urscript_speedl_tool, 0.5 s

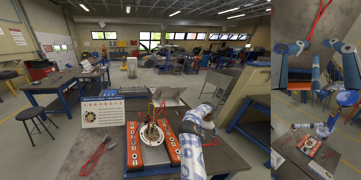R 548 634 459, 19 97 -18, -1 -18 -98, 38, tips 0 -27 147, 23 13 147, -24 14 147. Base. Camera 752, 0 46 89, 100 0 0

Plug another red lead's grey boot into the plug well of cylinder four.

speedl(in_tool([0.000, 0.000, 0.000, 0.00, 0.00, 0.00]), a=5)
rq_move(186)
set_thumb([0.000, 0.000, 0.000])
set_index([0.000, 0.000, 0.000])
set_middle([0.000, 0.000, 0.000])
set_base([-0.014, 0.113, 0.000])
